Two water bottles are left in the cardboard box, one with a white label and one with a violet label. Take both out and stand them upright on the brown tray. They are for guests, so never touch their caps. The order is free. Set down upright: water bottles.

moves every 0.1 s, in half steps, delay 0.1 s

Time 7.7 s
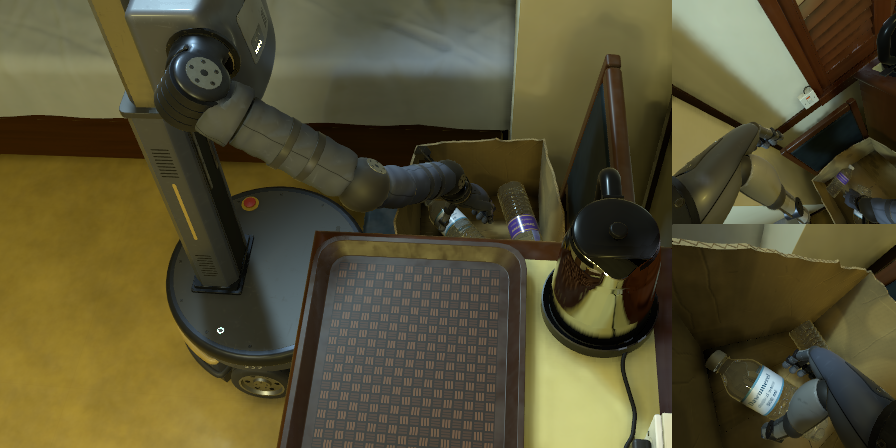C553 R524917553476597490581525553084t515497624i521596625m504596625r488597622l472596607e478811499 L538747548500600500401500514096t515512623i521394624m504394625r487393622l472396602e499720629

R493530495
R498514499
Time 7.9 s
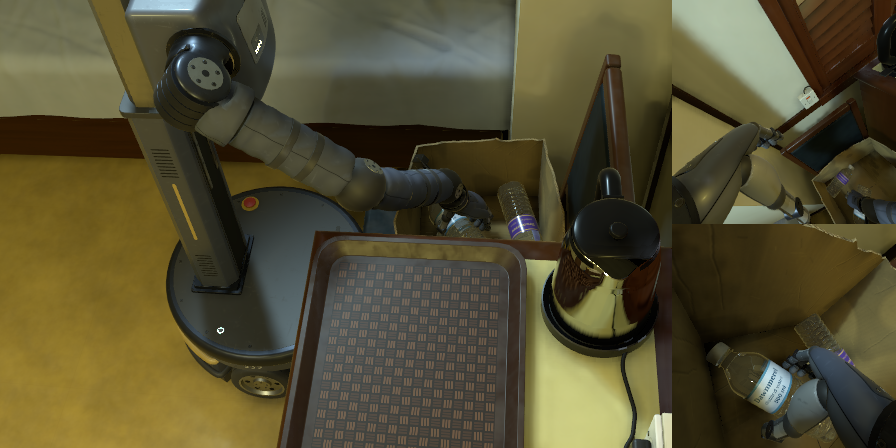C553 R523922552476597490581525553084t515497624i521596625m504596625r488597622l472596607e476814502 L538747548500600500401500514096t515512623i521394624m504394625r487393622l472396602e499720629

R500504500
R500500500
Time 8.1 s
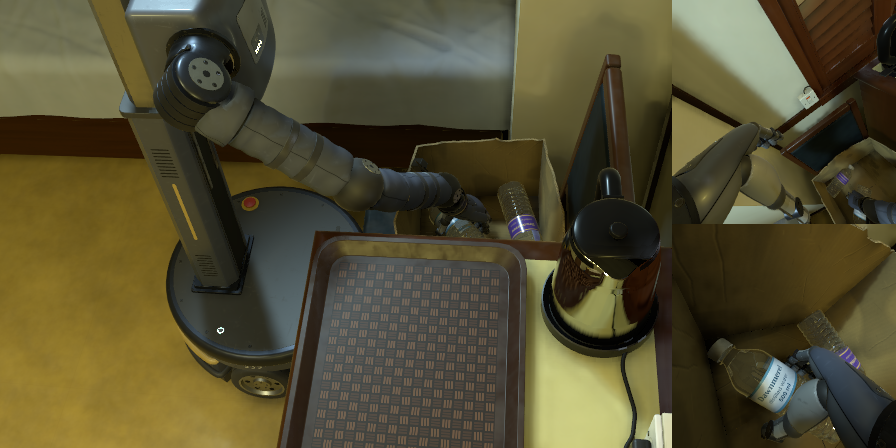C553 R523924552476597490581525553084t515497624i521596625m504596625r488597622l472596607e475815503 L538747548500600500401500514096t515512623i521394624m504394625r487393622l472396602e499720629

hold
Rt500505500i500494500m500496500r500496500l500496502
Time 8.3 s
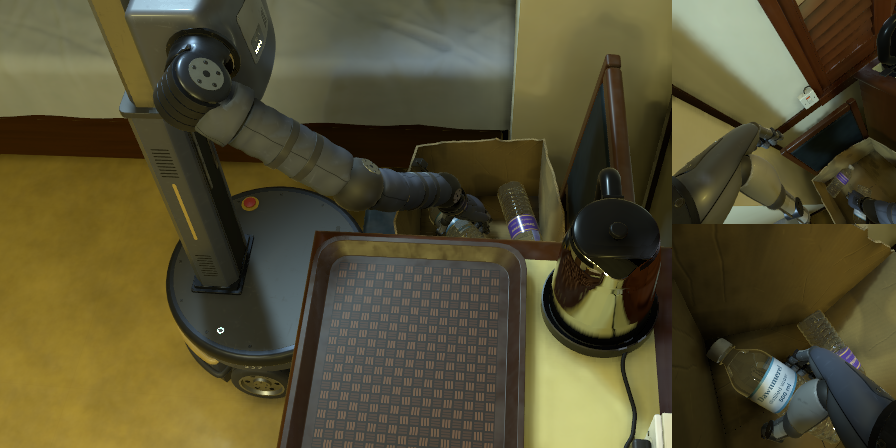C553 R523924552477597490581525553084t515497624i521596625m504596625r488597622l472596607e475815503 L538747548500600500401500514096t515512623i521394624m504394625r487393622l472396602e499720629

Rt500513500i500486500m500488500r500488500l500488503
Rt500513500i500487500m500488500r500488500l500488502
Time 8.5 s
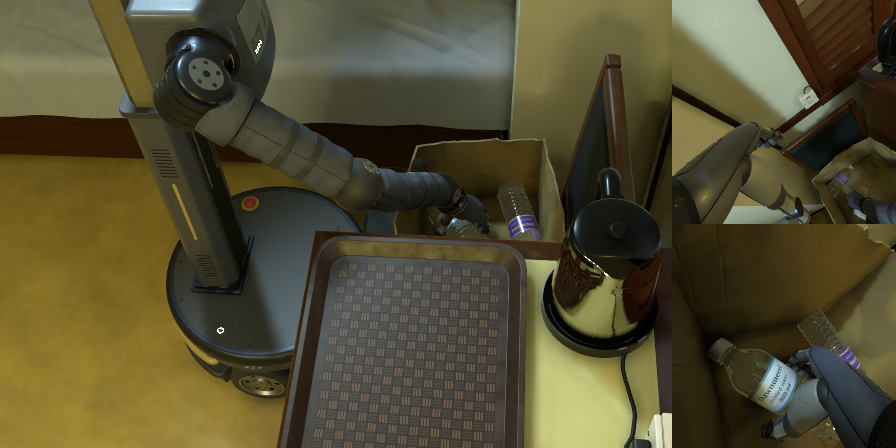C553 R523924552477597490581525553084t515497624i521596625m504596625r488597622l472596607e475815503 L538747548500600500401500514096t515512623i521394624m504394625r487393622l472396602e499720629

Rt500512500i500487500m500488500r500488500l500489500
Rt500511500i500487500m500488500r500488500l500505498
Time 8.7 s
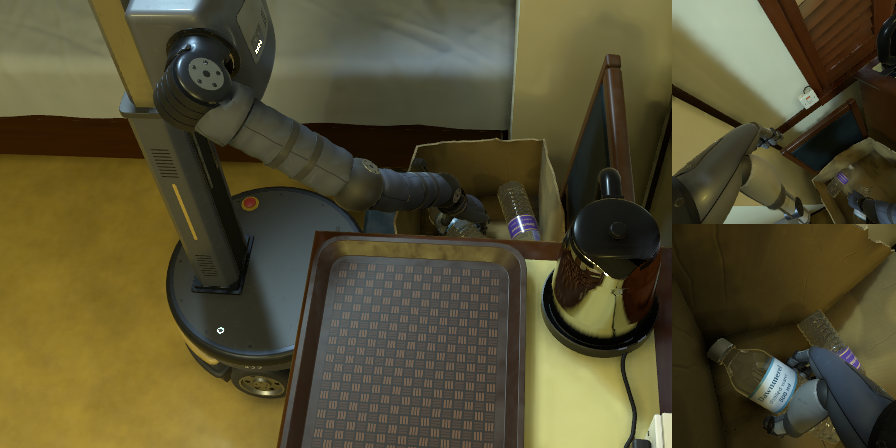C553 R523924552477597490581525553063t515508624i521584625m504586625r488587622l473585610e475815503 L538747548500600500401500514096t515512623i521394624m504394625r487393622l472396602e499720629

Rt500499500i500495500m500488500r500488500l500508499
Rt500506500i500497500m500499500r500499500l500501500
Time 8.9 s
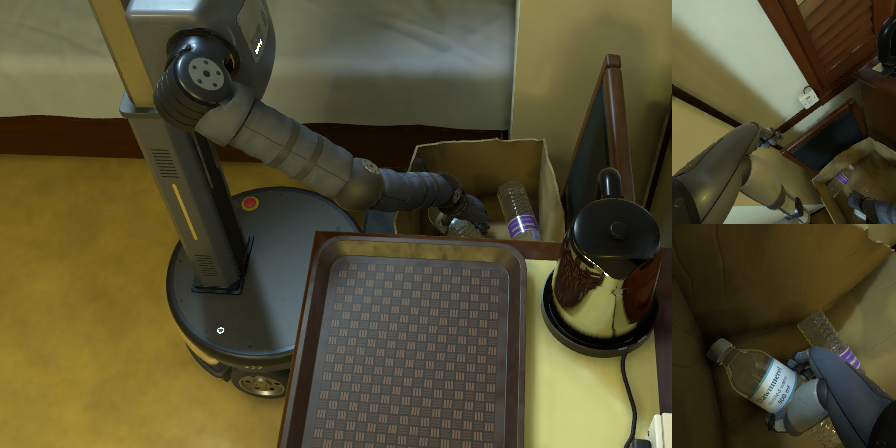C553 R523924552477597490581525553056t516510624i521581625m504581625r488582622l473582609e475815503 L538747548500600500401500514096t515512623i521394624m504394625r487393622l472396602e499720629

Rt500524497i500492499m500499499r500499499l500498501
Rt501540492i500485498m500496498r500497499
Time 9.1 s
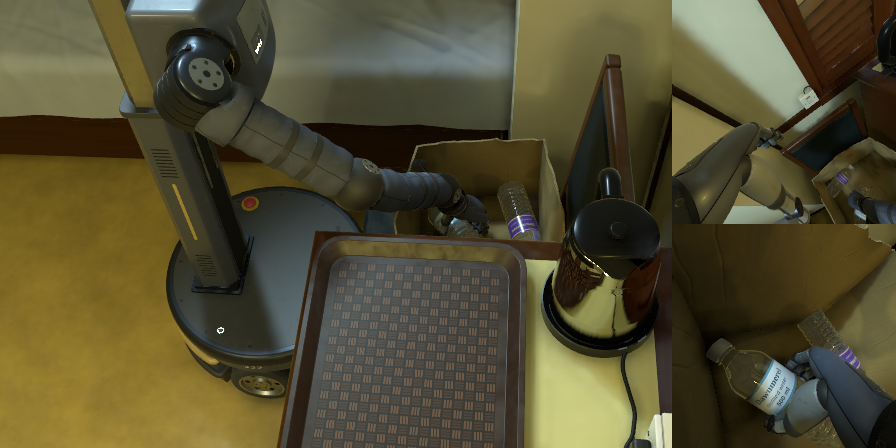C553 R523924552477597490581525553056t516507624i521578625m504577626r487577622l473589609e475815503 L538747548500600500401500514096t515512623i521394624m504394625r487393622l472396602e499720629

Rt502541490i499481496m500491497l500499500
R503496500t502539489i499477495m500487497l501500500
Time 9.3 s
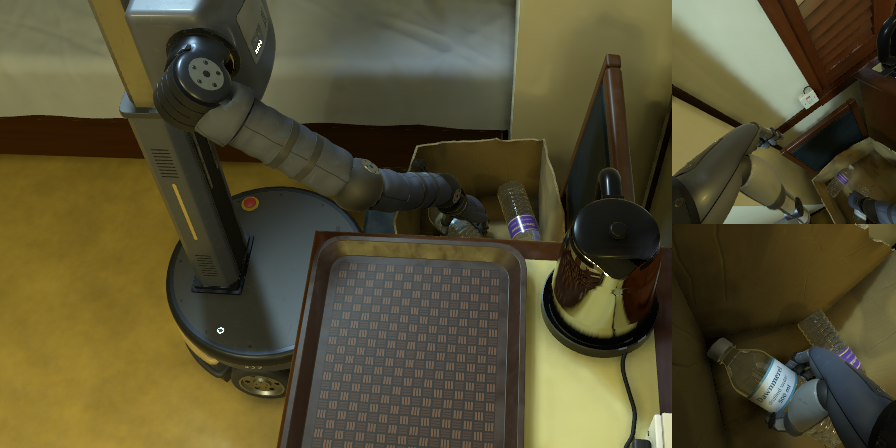C553 R522924552477597490581525553052t516512624i521580626m504580626r487580622l472587610e475815503 L538747548500600500401500514096t515512623i521394624m504394625r487393622l472396602e499720629

R507488500i499476495r501494499
R513474499l499500500
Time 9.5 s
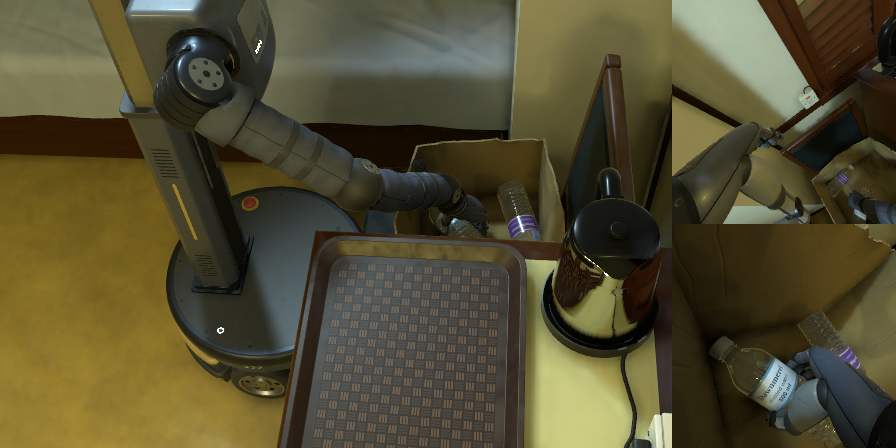C553 R522924552476597490581525553051t516514624i520580625m504580625r487580622l473586610e475815503 L538747548500600500401500514096t515512623i521394624m504394625r487393622l472396602e499720629

R521456498m501487497l499500500
R528438495
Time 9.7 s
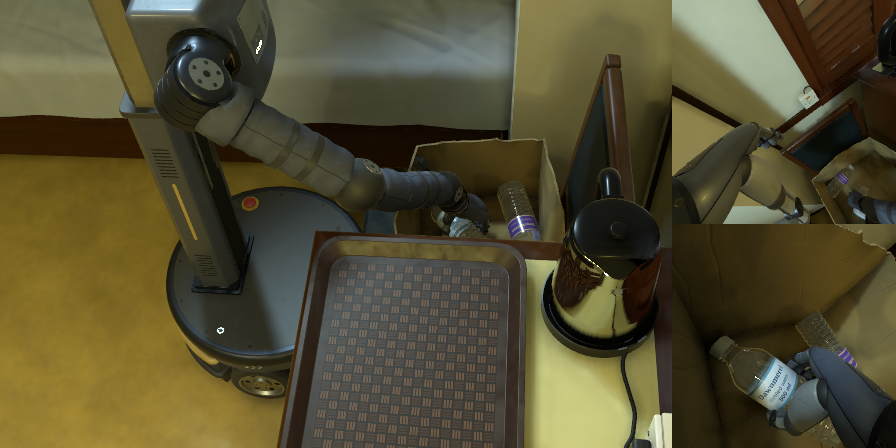C553 R524922552477597490581525553051t516514624i520580625m503580625r487580622l473586610e476814502 L538747548500600500401500514096t515512623i521394624m504394625r487393622l472396602e499720629

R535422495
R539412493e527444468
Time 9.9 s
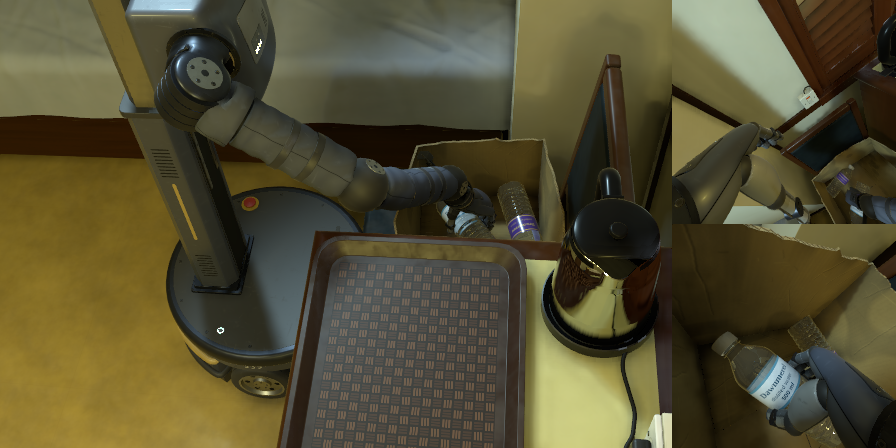C553 R527916551477597490581525553049t516516624i520579625m504579625r488580622l472587610e478810499 L538747548500600500401500514096t515512623i521394624m504394625r487393622l472396602e499720629

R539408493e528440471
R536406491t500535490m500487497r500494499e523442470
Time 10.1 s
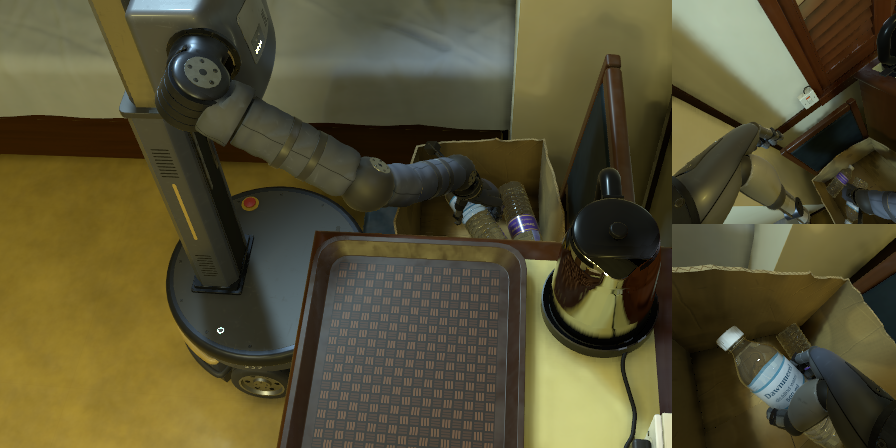C553 R530909551477597490581525553048t516516624i520579625m504579625r488580621l472587610e481804495 L538747548500600500401500514096t515512623i521394624m504394625r487393622l472396602e499720629

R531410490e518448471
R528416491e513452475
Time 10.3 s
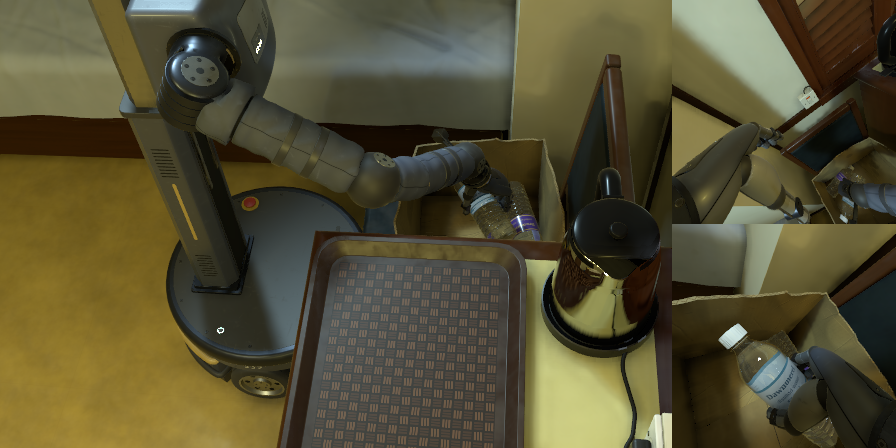C553 R535897550477597490581525553047t516516624i520578625m504579625r488579621l472587610e483798492 L538747548500600500401500514096t515512623i521394624m504394625r487393622l472396602e500720629

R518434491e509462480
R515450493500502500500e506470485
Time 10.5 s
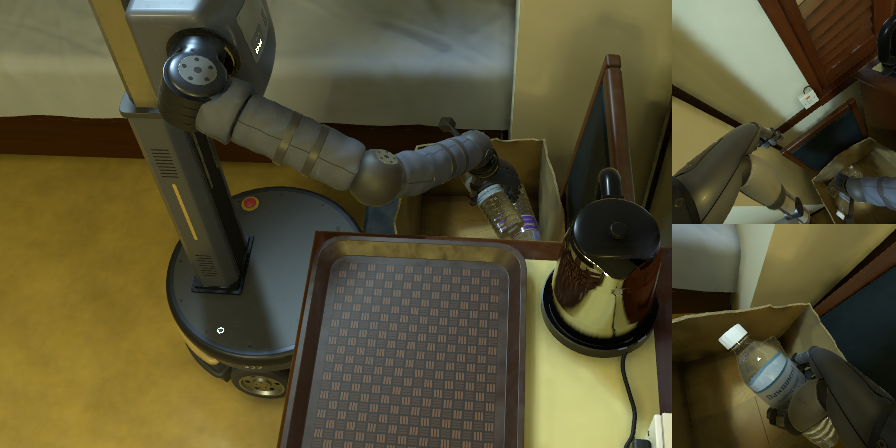C553 R538888548477597490581525553047t516516624i520578625m504578625r487579621l472587610e485793489 L538747548500600500401500514096t515512623i521394624m504394625r487393622l472396602e500720629

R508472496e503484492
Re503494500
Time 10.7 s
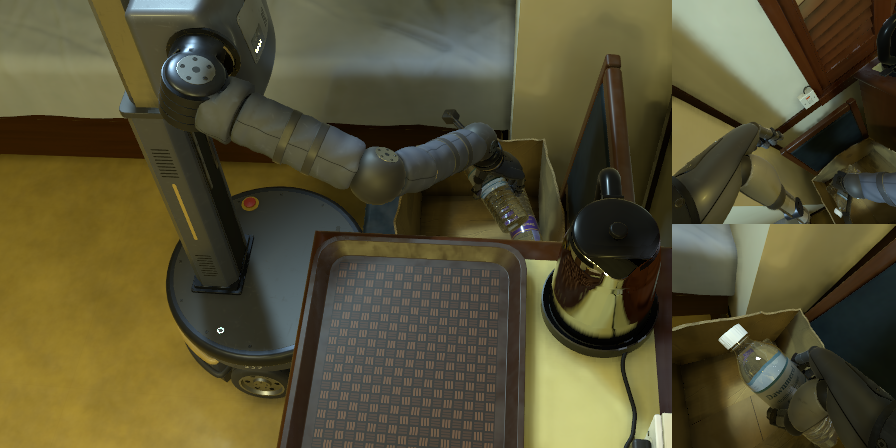C553 R540882547477597491581525552047t516516624i520578625m503578625r487579621l472587610e486789487 L538747548500600500401500514096t515512623i521394624m504394625r487393622l472396602e500720629

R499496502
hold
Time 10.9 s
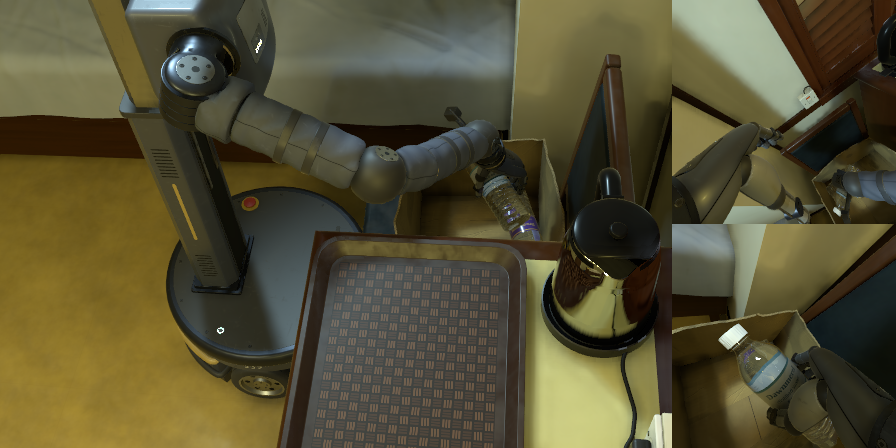C553 R540881547476597491582525552047t516516624i520578625m503578625r487579621l472587610e486789487 L538747548500600500401500514096t515512623i521394624m504394625r487393622l472396602e500720629

R500492500
R505474496501502498500
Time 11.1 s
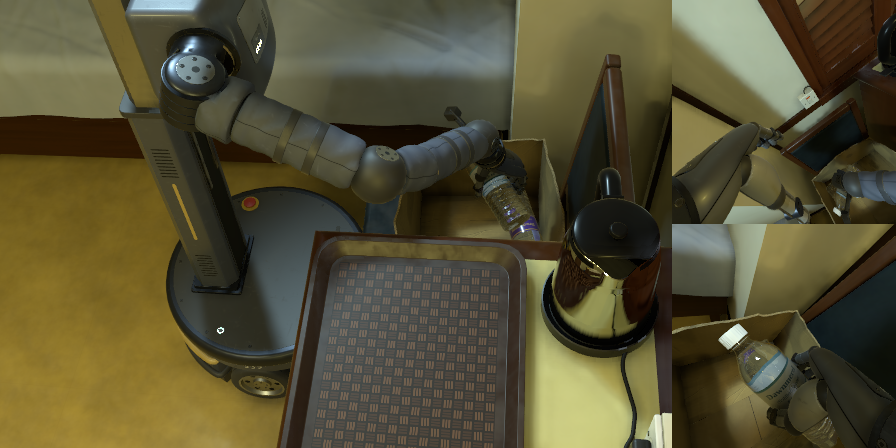C553 R540881548476597491582525552047t516516624i520578625m503578625r487579621l472587610e486789487 L538747548500600500401500514096t515512623i521394624m504394625r487393622l472396602e500720629

R510450492501504498500t499535490i501478495
R513426485501510498500
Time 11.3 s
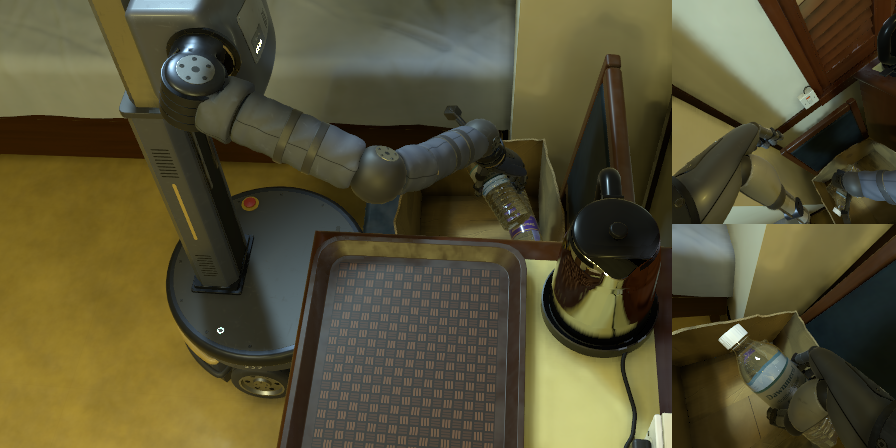C553 R541879547477597491582524552047t516516624i520578625m503578625r487579621l472587610e486788486 L538747548500600500401500514096t515512623i521394624m504394625r487393622l472396602e500720629

R511406481504514498500e501448464
R507394476504520498500e493438454
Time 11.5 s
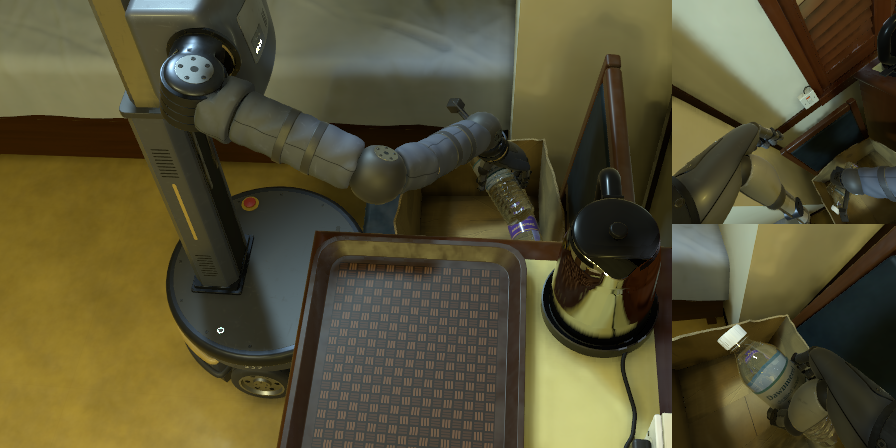C553 R542872546477597493584524549047t515516624i521577625m504578625r487579621l472587610e486784483 L538747548500600500401500514096t515512623i521394624m504394625r487393622l472396602e500720629

R499392473507524497500e485438448
R491392467508528496500e477442445
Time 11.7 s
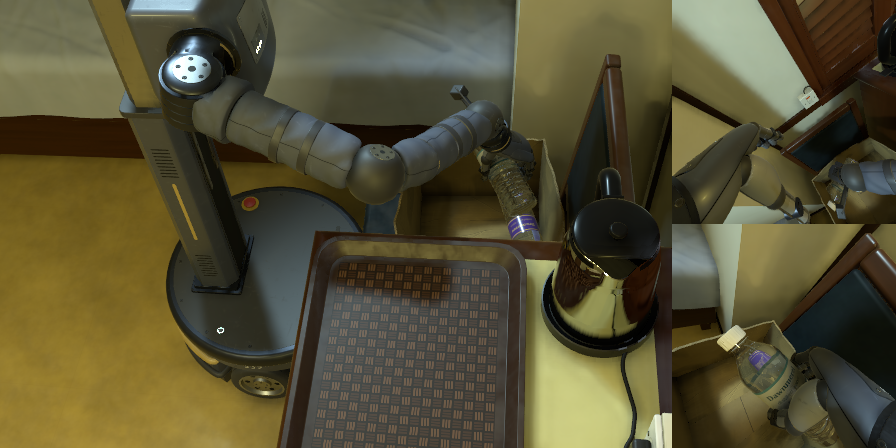C553 R543861543477597496587522543047t515516624i521577625m504578625r487580621l472587610e485777477 L538747548500600500401500514096t515512623i521394624m504394625r487393622l472396602e500720629

R485394463508532496500e468448441
R478398458511534495500e459450437
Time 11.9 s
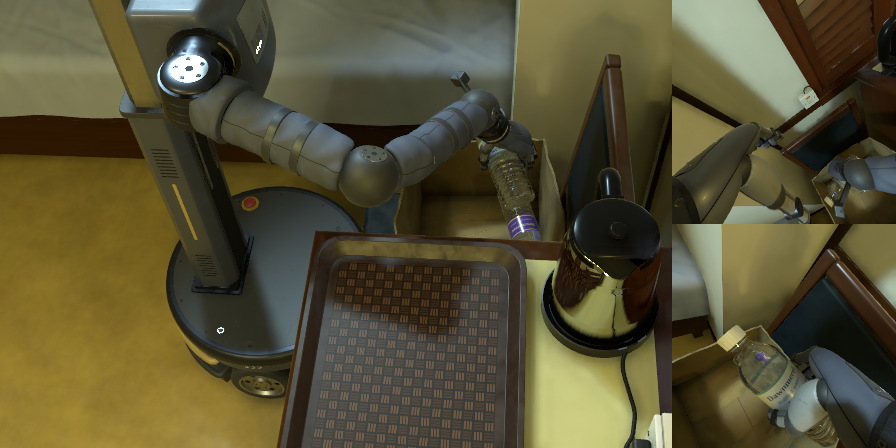C553 R542849540479598501592519534047t515516624i521577625m504578625r487580621l472587610e482770471 L538747548500600500401500514096t515512623i521394624m504394625r487393622l472396602e500720629

R470400455512536494500e453454438
R467400453512534494500e443462436
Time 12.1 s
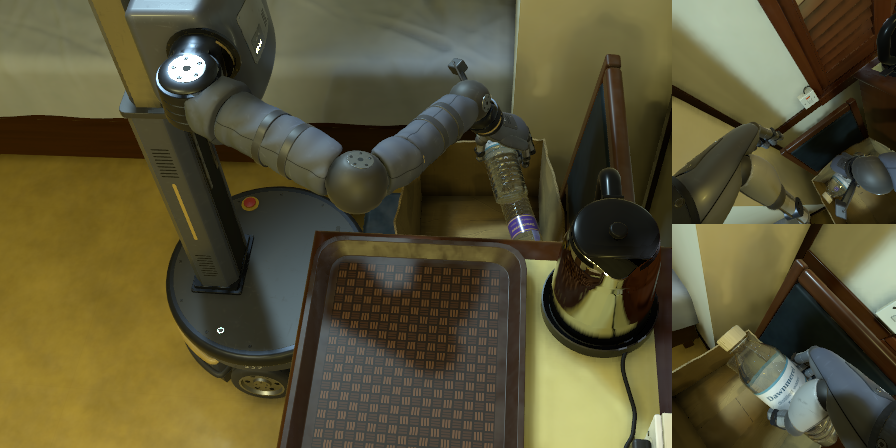C553 R540838536482598508596516523047t515516624i521577625m504578625r487580621l472587610e478765464 L538747548500600500401500514096t515512623i521394624m504394625r487393622l472396602e500720629

R464404450515532493500e436464438
R462408446515532493500e431466442
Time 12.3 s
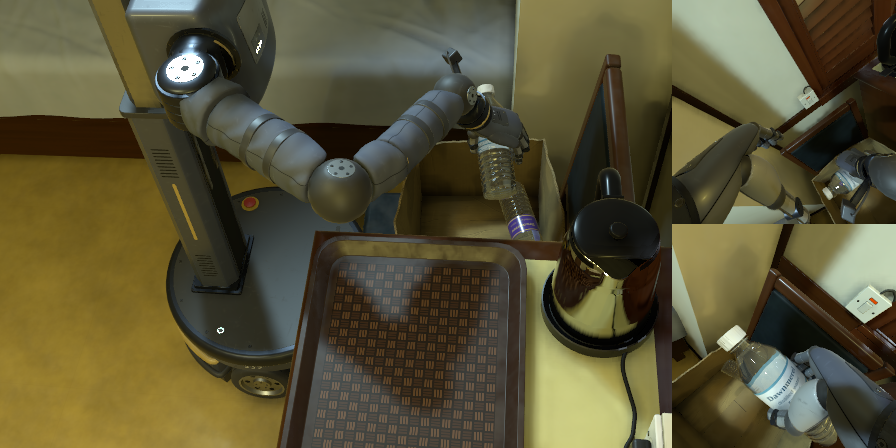C553 R537827531486598515599512510047t515516624i521577625m504578625r487580621l472587610e471761457 L538747548500600500401500514096t515512623i521394624m504394625r487393622l472396602e500720629

R460410443515530493500e424474445
R460410443516528491500e419480448
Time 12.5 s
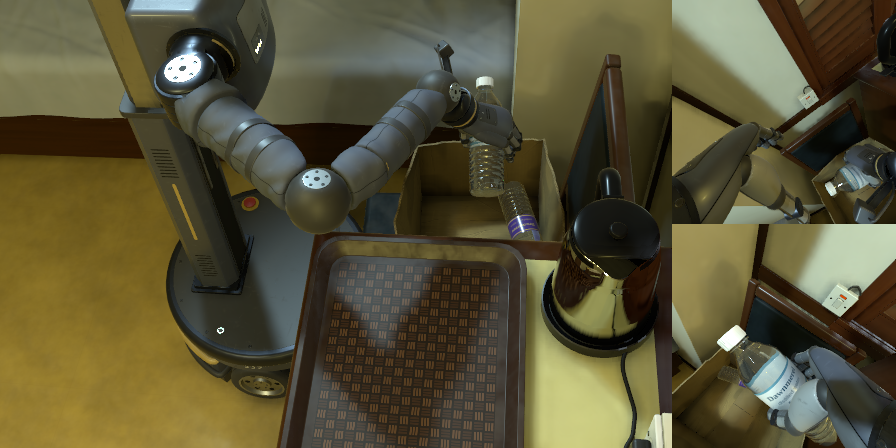C553 R533817525491597522600509498047t515516624i521577625m504578625r487580621l472587610e464757450 L538747548500600500401500514096t515512623i521394624m504394625r487393622l472396602e500720629

R456414440518528491500e413486454
R454416436518526491500e403492454
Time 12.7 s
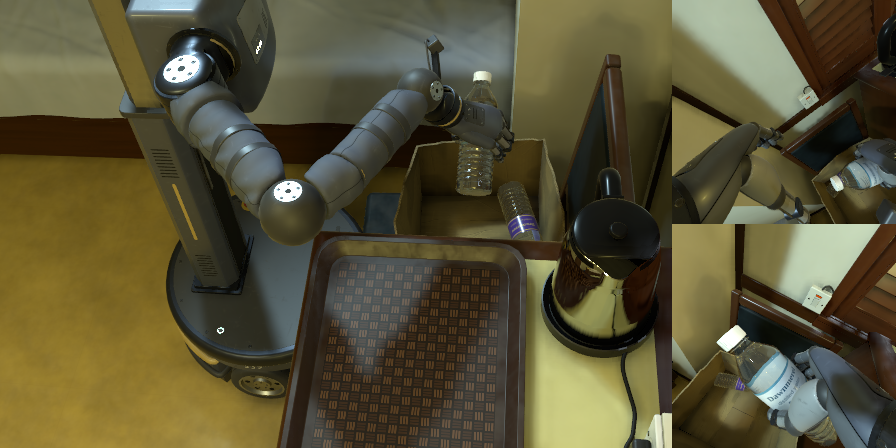C553 R529807519498596529599506488047t515516624i521577625m504578625r487580621l472587610e454755444 L538747548500600500401500514096t515512623i521394624m504394625r487393622l472396602e499720629

R454418434517524490500e401496463
R453422431518524488500
